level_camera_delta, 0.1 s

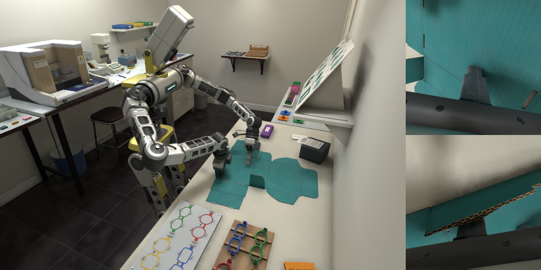R 84 717 951, 13 94 30, 34 -33 88, 0. L 212 721 1008, -18 82 -55, 29 57 77, 0. Base. Camera 736, -1 48 88, 100 2 0

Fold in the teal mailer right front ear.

R534498505489500498500 L494519501503501501500 B500500500
